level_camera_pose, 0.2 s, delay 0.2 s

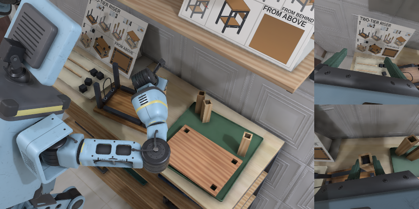R 28 991 1030, 34 69 64, 88 0 -47, 33. L -490 807 1326, 51 65 57, 74 1 -68, 110. Base. Camera 1158, 1 74 67, 100 -1 0
R507748507534569564588500453033 L377702581551565557574501432110 B500500500

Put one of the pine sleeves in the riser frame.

R507759507534569564588500453000 L377702582
